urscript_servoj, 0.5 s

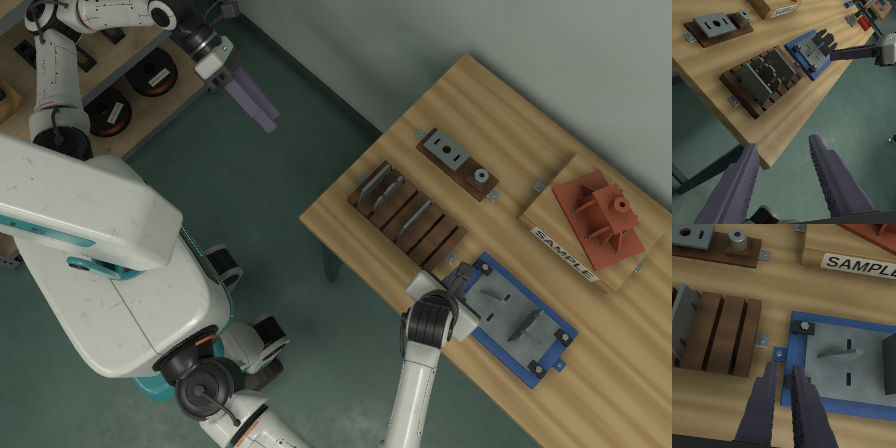R joints 95 77 -84 116 -100 72 31, 508 -343 127, 50 9 -86, 18 -98 0, 15. L joints 71 70 -49 123 119 -64 31, 400 121 225, 19 -78 -60, -42 -62 66, 53. Torso joints 346. Base. Camera 225 -338 1155, 16 22 -96, 81 -59 0
servoj([1.6550, 1.3481, -1.4665, 2.0309, -1.7404, 1.2624, 0.5343]) # right
rq_move(225) # right
servoj([1.2380, 1.2267, -0.8588, 2.1526, 2.0731, -1.1103, 0.5439]) # left
rq_move(150) # left
set_torso([0.346])
set_base([0.000, 0.000, 0.0000])

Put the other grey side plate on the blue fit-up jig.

servoj([1.6868, 1.0730, -1.4812, 2.1785, -1.8457, 1.3765, 0.9563]) # right
rq_move(219) # right
servoj([1.2373, 1.2273, -0.8585, 2.1527, 2.0736, -1.1096, 0.5429]) # left
set_base([0.000, 0.000, 0.0001])
